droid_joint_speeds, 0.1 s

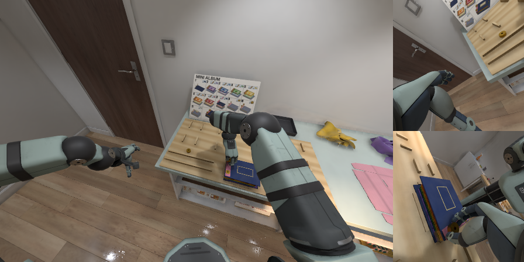R joints 110 -6 15 59 69 -85 125, 476 -188 67, -1 0 -100, -100 -4 1, 21, tips 12 21 105, 20 53 105, 5 55 105, -8 36 47. L joints 136 54 43 131 56 19 -21, 458 247 117, -1 1 -100, -100 -1 1, 81, tips 13 25 94, 18 -104 95, 4 -105 96, -11 -105 93. Torso joints 680. Base. Camera 137 -4 615, 70 -4 -71, -6 -100 0

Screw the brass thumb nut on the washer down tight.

[0.37, -0.46, -0.21, 0.69, -0.56, 0.65, -0.89, 0.61, 0.001, -0.023, 0.000, 0.000, 0.033, 0.001, 0.000, 0.025, 0.001, 0.000, -0.010, 0.041, 0.00, 0.00, 0.00, 0.01, 0.00, 0.00, 0.01, 0.00, 0.000, 0.000, 0.000, 0.000, 0.000, 0.000, 0.000, 0.000, 0.000, 0.000, 0.000, 0.000, 0.000, 0.000, 0.000, 0.00]
